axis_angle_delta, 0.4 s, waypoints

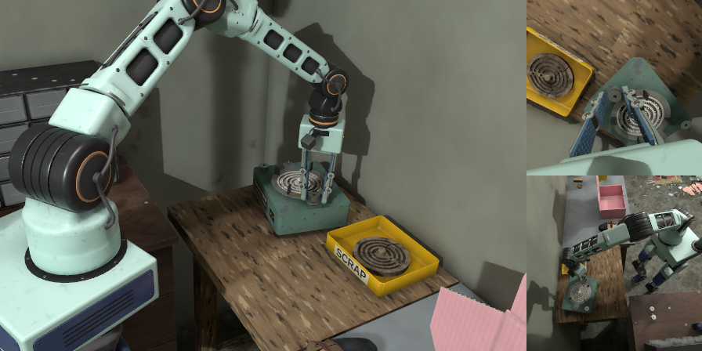R 623 -46 112, 0 0 -100, -46 89 1, 35. Base. Camera -310 -622 792, 68 53 -51, 64 -77 5

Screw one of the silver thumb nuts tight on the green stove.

position: 0.0 0.1 0.1; rotation: 0.00 -0.01 1.00 45.5; gripper: 3.5
base: 0.0 0.0 0.0
